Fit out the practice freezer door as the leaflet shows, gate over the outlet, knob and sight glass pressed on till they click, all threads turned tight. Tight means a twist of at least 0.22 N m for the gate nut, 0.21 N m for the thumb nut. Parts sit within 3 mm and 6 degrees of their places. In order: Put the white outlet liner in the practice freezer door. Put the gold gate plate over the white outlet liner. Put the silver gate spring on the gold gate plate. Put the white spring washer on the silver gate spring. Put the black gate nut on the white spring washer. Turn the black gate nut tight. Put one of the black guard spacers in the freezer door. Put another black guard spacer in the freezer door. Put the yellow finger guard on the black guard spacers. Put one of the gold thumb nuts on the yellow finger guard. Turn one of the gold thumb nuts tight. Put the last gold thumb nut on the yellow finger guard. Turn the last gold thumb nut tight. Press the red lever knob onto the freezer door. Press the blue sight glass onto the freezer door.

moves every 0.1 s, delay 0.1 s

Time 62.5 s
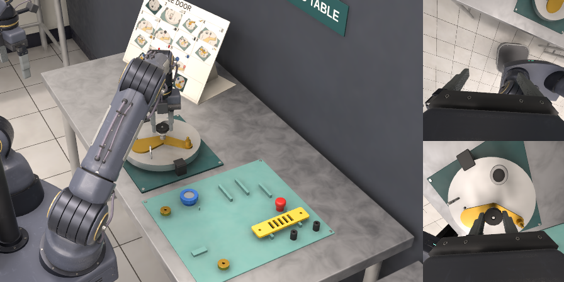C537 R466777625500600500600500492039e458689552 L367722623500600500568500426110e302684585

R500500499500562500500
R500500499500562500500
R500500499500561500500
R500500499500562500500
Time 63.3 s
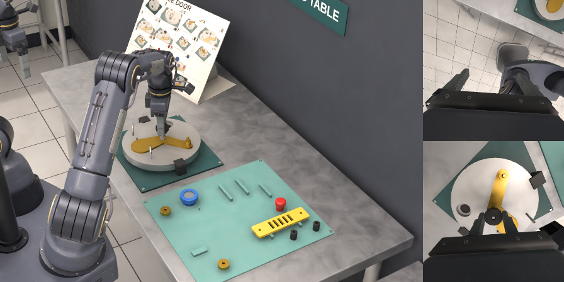C537 R466777625500600500470500404039e445687556 L367722623500600500568500426110e302684585

R501500499500554500510
R500500499500513500507
R500500498500467500500
R501500498500443500500
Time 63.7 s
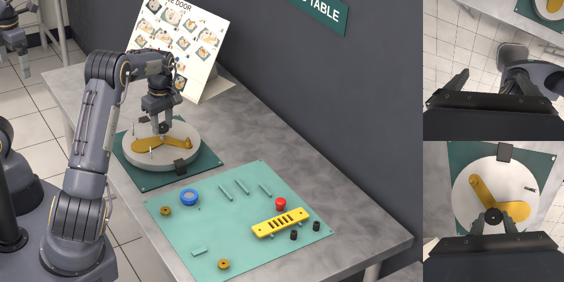C537 R466777625500600500427500431041e442687558 L367722623500600500568500426110e302684585

R500499499500438500500
R500498499500438500500
R500499499500438500500
R500499498500438500500
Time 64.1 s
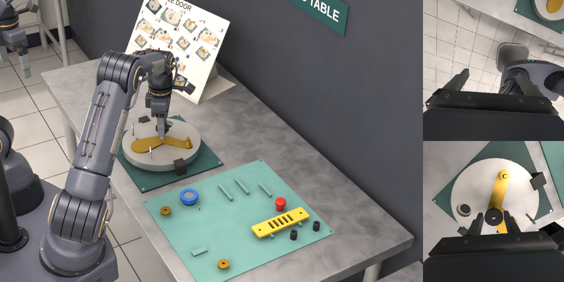C537 R467777625500600500504500400046e449687555 L367722623500600500568500426110e302684585

R499499498500439500500
R500499499500439500500
R500499499500439500500
R500500499500437500500
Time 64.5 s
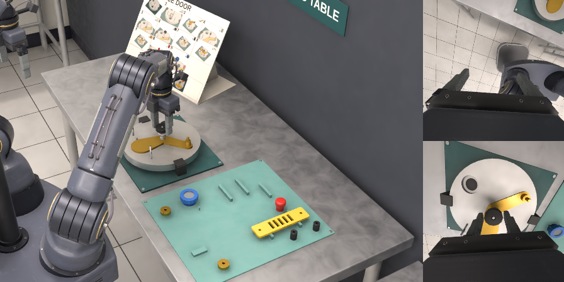C537 R466777625500600500580500440046e456688553 L367722623500600500568500426110e302684585

R500500498500437500500
R500500498500438500500
R500499499500438500500
R500499499500439500500
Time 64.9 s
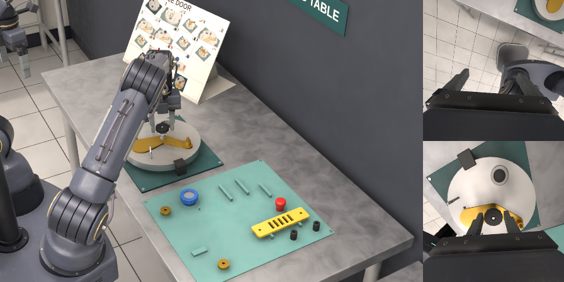C537 R467777625500600500593500536046e464692552 L367722623500600500568500426110e302684585

R500499499500437500500
R500500498500438500500
R500500498500437500500
R500499499500438500500
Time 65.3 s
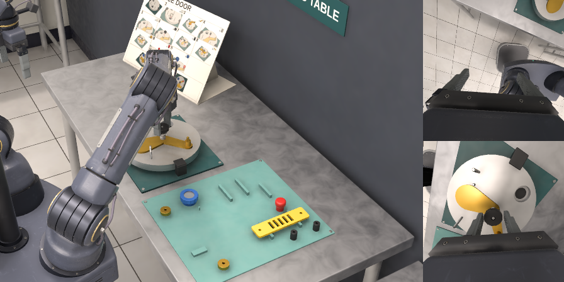C537 R467777625500600500530500595046e469695550 L367722623500600500568500426110e302684585

R500499499500437501500
R500499499500439501500
R500500499501438500489
R499499499501439500500
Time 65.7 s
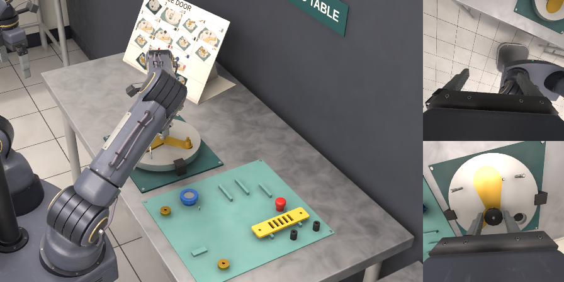C537 R467777625500600499453500588046e473698550 L367722623500600500568500426110e302684585

R499499498500443500500e512512499
R500499499500463500500
R500500499500486500500
hold
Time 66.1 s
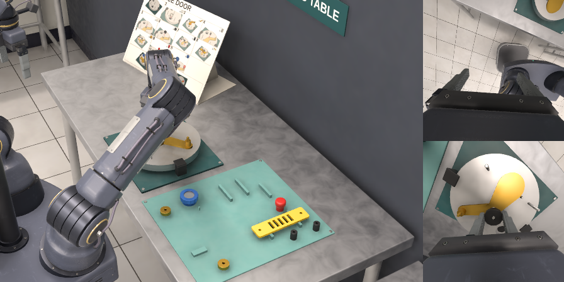C537 R466777625500600500405500530038e478702549 L367722623500600500568500426110e302684585

hold
hold
hold
R500500499500525500500
R500500499500550500500
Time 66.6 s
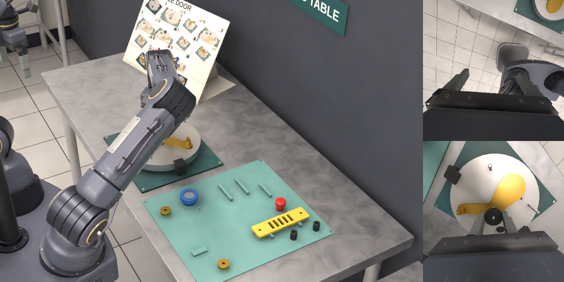C537 R466777625500600500405500532038e478702549 L367722623500600500568500426110e302684585

R500500499500562500500
R500500499500562500500
R500500499500562500500
R500500499500563500500
